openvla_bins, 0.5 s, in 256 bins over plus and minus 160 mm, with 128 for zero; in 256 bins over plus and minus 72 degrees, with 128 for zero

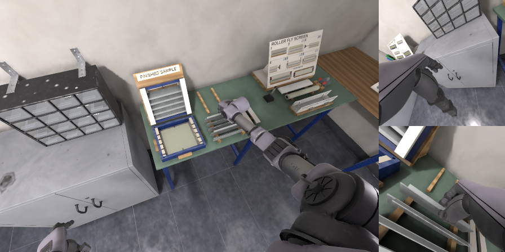R 200 -74 1032, 0 53 84, -36 -79 50, 0, tips 15 40 123, 21 52 125, 5 52 124, -11 40 62, -27 38 56. L -378 378 555, 0 53 85, 74 57 -35, 96, tips 15 12 123, 26 -105 124, 5 -106 125, -16 -106 122, -40 -102 103. Base. Head -48 58. Camera 887, 0 -53 -85

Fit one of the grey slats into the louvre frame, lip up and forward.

126 104 84 125 127 124 0 128 127 128 128 128 128 128 128 128 128 128 126 128 129 125 128 128 128 128 128 128 255 128 128 128 128 128 128 128 128 128 128 128 128 128 128 128 128 128 128 128 128
